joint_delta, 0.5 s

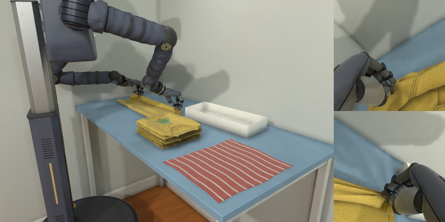R joints 75 -2 -133 85 -164 69 -53, 526 50 35, 28 1 -96, 96 7 28, 0, tips 15 52 120, 23 54 125, 3 54 125, -12 49 122, -27 51 109. L joints -30 13 -1 119 -37 -45 59, 397 338 53, 36 20 -91, -79 -45 -41, 0, tips 15 -47 121, 21 -58 125, 4 -55 125, -12 -51 122, -28 -53 109. Torso joints 803. Base. Camera 41 -1197 442, 31 90 -30, 94 -33 -2

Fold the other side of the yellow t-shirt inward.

R499500499498499499501500t504517490i497484493m501492496r500500500l500500500 L502500500496500502501500t503479489i499516494m500507496r500500500l500500500 B500500500
